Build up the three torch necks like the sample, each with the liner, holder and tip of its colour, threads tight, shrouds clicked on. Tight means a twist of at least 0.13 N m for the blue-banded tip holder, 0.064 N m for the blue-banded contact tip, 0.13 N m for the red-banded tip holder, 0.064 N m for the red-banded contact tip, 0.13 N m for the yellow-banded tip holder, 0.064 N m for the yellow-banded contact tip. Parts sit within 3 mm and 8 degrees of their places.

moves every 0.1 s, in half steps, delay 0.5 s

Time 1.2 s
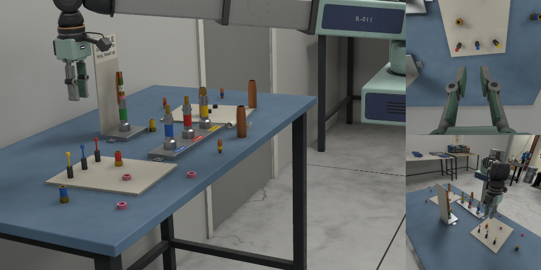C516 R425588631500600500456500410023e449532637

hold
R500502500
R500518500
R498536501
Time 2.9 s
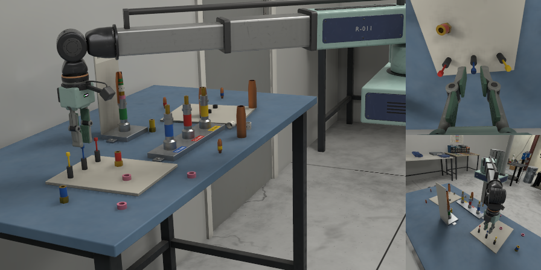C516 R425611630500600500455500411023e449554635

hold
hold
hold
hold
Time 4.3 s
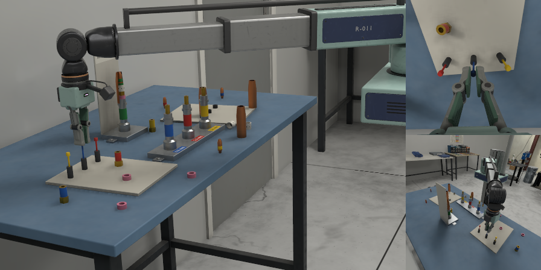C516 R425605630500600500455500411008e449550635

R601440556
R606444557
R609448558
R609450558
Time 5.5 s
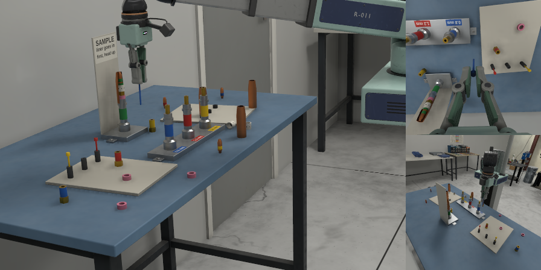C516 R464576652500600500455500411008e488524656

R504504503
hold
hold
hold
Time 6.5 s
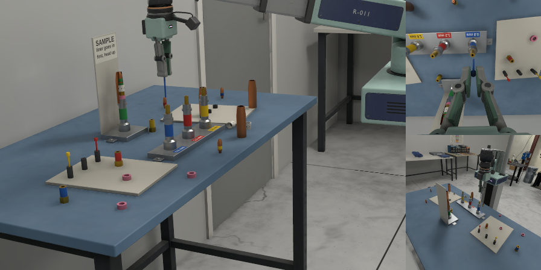C516 R475576658500600500455500411008e499524661

R500518500
R500516500
R500512500
hold
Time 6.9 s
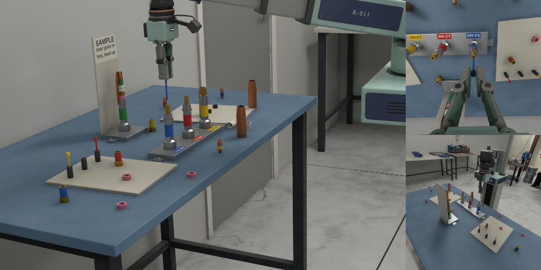C516 R476578658500600500455500411008e500526661

hold
hold
hold
R500516500
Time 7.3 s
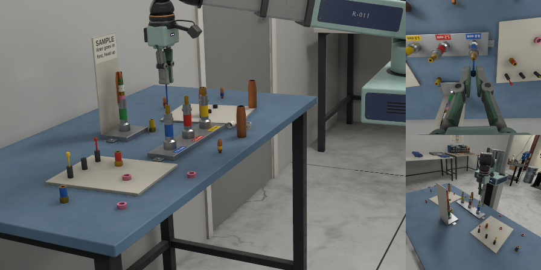C516 R476581658500600500455500411008e500529661

R500530500
R500544500
R500546500
R500548500
R500548500
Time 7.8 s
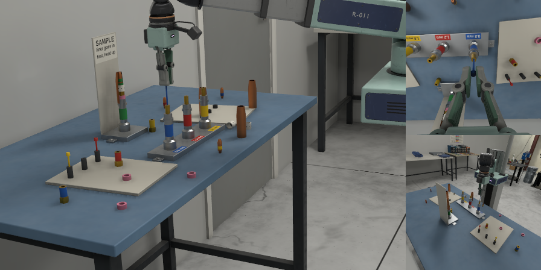C516 R476582658500600500455500411008e500529661

R500538500
R500524500
R500512500
hold
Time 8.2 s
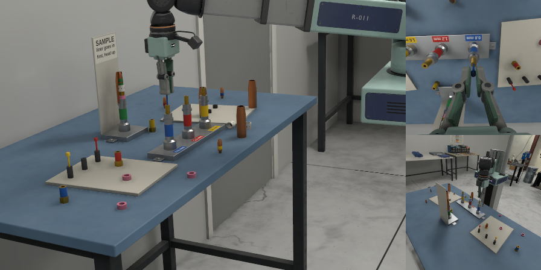C516 R476590658500600500455500411008e500536661

hold
hold
R500502500500500500513
hold
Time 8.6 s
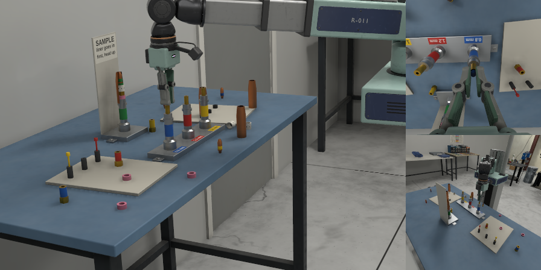C516 R476594658500600500455500411008e500540661

hold
hold
hold
hold
R500488500
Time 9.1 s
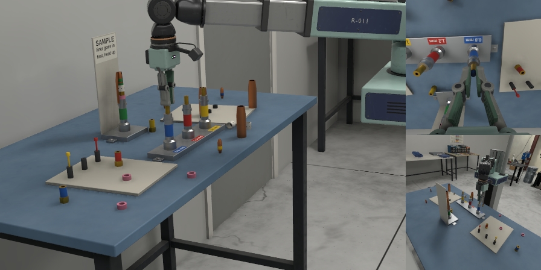C516 R476594658500600500455500411021e500540661

R499474498
R494454487
R487446469500500500514
R472462438
R458488409
R446520389
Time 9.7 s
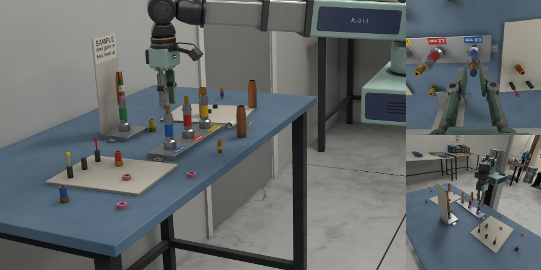C516 R476593658500600500455500411021e500539661

R441540380
R442554377
R443564379
R445574382
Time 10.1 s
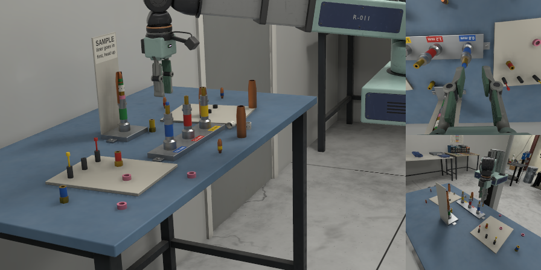C516 R472586650500600500455500411035e496533654

R448582389
R454590402
R462594418
R475584443498500501500
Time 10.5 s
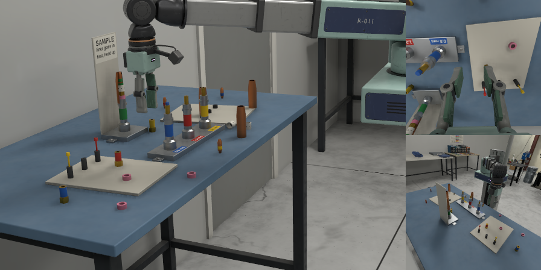C516 R463594630500600501455501411035e486540636

R486570467
R494544487
hold
hold
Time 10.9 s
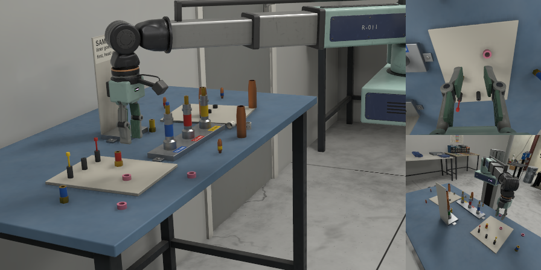C516 R455608613500600501455501411035e478552621

hold
hold
R499516498
R499530498
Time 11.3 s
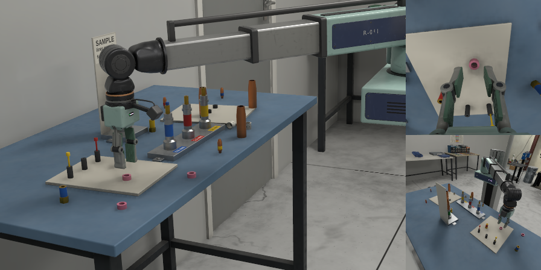C516 R453617609500600500455500411035e476560618

R499536498
R500532500
R500524500
R500518500
R500512500
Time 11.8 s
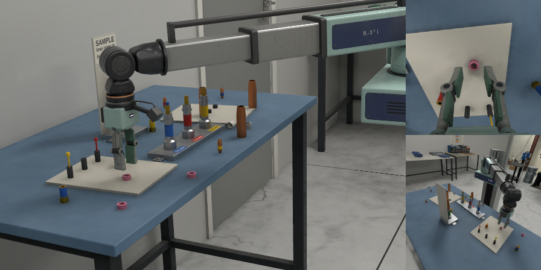C516 R453618609500600500455500411035e476562618

hold
hold
R500500500500500500475
hold
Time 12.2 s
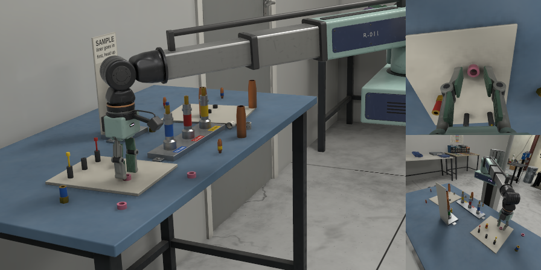C516 R453624609500600500455500411035e476566618

R500500500
hold
hold
hold
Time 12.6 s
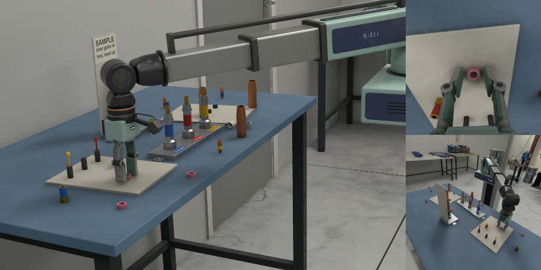C516 R453625609500600500455500411035e476566618

R500484500
R501466502
R504434509
R511410523
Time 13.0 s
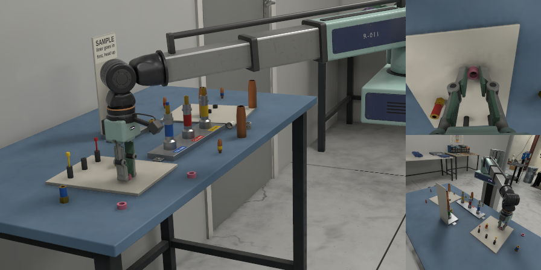C516 R453625609500600500455500411020e476566618

R522394545
R531394569
R541402589
R547412602
R551422609
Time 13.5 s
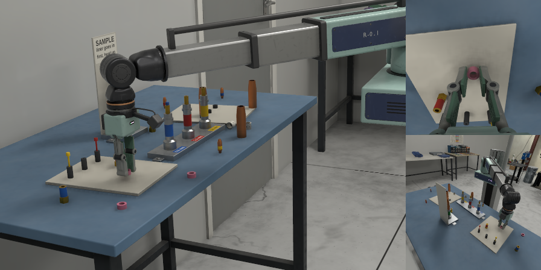C516 R453616610500600500455500411020e477559619

R553430614
R556438620
R556446620
R554464616
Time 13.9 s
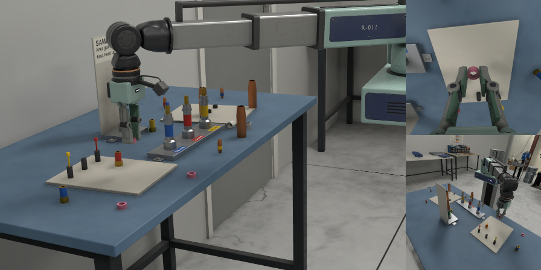C516 R459599623500600500455500411020e483544631

R549482605
R539508579
R525526550
R512526525
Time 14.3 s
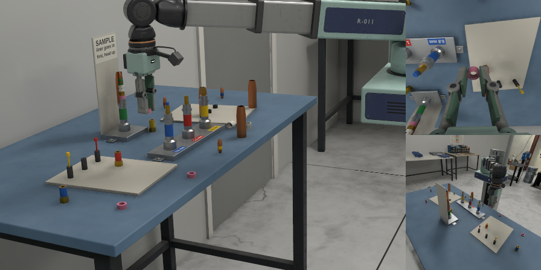C516 R468589642500600499455499411020e492535648

hold
hold
hold
hold
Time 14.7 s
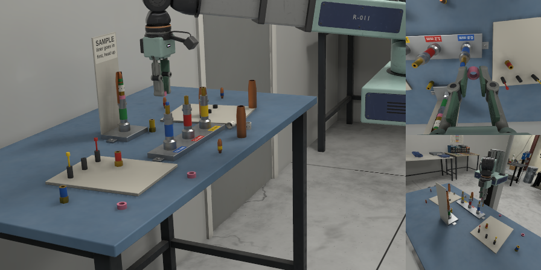C516 R475588657500600500455500411020e499535660

R500508500
R500514500
R500518500
R500520500
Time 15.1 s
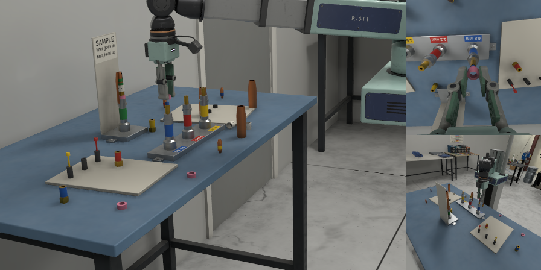C516 R476590658500600500455500411020e500536661

R500518500
R500516500
R500510500
hold
R500502500
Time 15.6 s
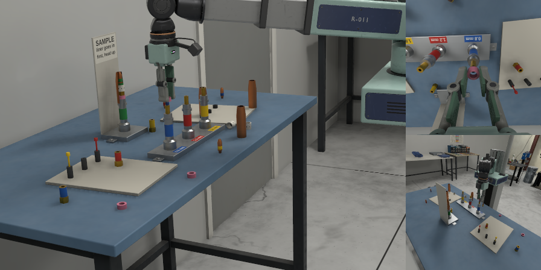C516 R476592658500600500455500411020e500538661

hold
hold
R500516500
R500528500
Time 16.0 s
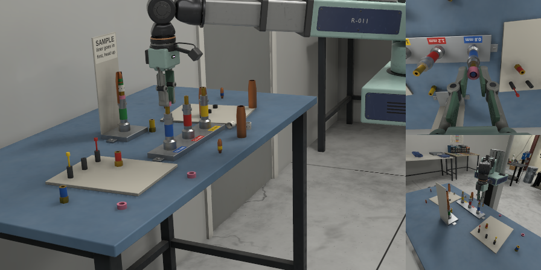C516 R476594658500600500455500411020e500540661

R500530500
R500524500
hold
hold
hold
